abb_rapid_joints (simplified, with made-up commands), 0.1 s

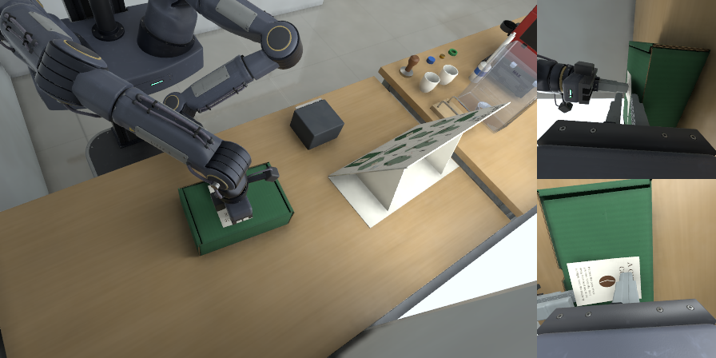R joints -15 83 25 32 -39 74 -50, 643 70 88, 2 13 -99, 99 -13 0, 0. L joints 22 84 35 117 -9 -93 -149, 542 59 95, 99 -5 -14, -14 2 -99, 14. Torso joints 506. Base. Camera 912 -126 817, -37 37 -85, 51 85 15
T_ROB_R: MoveAbsJ [-15.3,82.6,25.3,31.8,-38.9,74.0,-49.7], v10, fine, tool0;
T_ROB_R: g_MoveTo 0.0;
T_ROB_L: MoveAbsJ [21.7,83.8,34.6,117.4,-9.4,-93.1,-148.8], v10, fine, tool0;
T_ROB_L: g_MoveTo 14.3;
Set_torso [505.7];
Set_base [0.0,0.0,0.0];

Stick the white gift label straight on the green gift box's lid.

T_ROB_R: MoveAbsJ [-15.0,83.7,25.2,31.8,-39.0,73.0,-49.9], v50, fine, tool0;
T_ROB_R: g_MoveTo 0.1;
T_ROB_L: MoveAbsJ [23.0,85.5,33.8,121.4,-11.6,-97.7,-149.8], v200, fine, tool0;
Set_torso [509.6];
Set_base [0.1,0.0,0.0];
